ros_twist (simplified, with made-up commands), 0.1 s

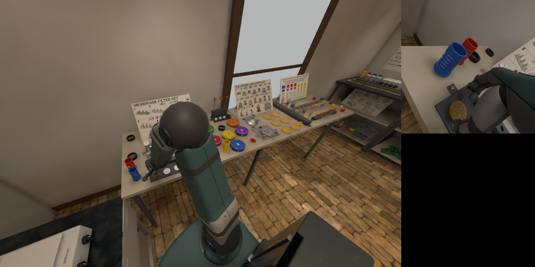R 507 63 45, 0 0 -100, 99 10 0, 49, tips 15 15 124, 24 79 125, 7 79 125. Base. Head -38 41. Camera 6 121 709, 60 -47 -65, -62 -79 0

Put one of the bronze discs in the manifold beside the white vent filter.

twist: {linear: {x: 0.001, y: 0.000, z: -0.079}, angular: {x: 0.00, y: 0.00, z: 0.00}}
gripper: {position: 0.041}
thumb: {thumb_x: 0.012, thumb_y: 0.094, thumb_z: -0.010}
index: {index_x: -0.010, index_y: -0.044, index_z: -0.010}
middle: {middle_x: 0.010, middle_y: -0.045, middle_z: -0.010}
cmd_vel: {linear: {x: 0.000, y: 0.000}, angular: {z: 0.00}}
head: {pan: 0.00, tilt: 0.00}
